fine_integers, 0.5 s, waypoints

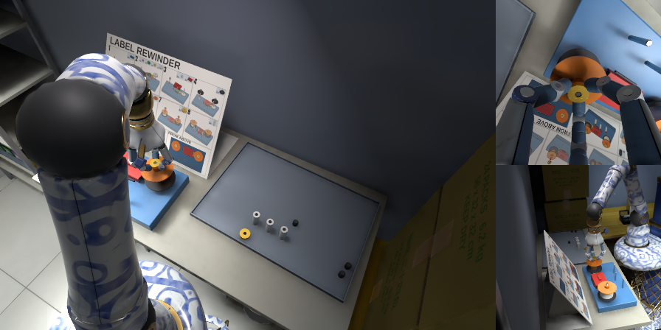R 446 82 122, 0 0 -100, 29 96 0, 21, tips 0 -18 147, 16 8 146, -16 10 146. Camera -12 -192 756, 61 5 -79, 12 -99 4
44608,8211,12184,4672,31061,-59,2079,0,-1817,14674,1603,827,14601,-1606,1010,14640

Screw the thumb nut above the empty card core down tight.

44676,8204,12251,19975,24215,-9,649,0,-357,13988,-93,214,13701,-99,-296,13738
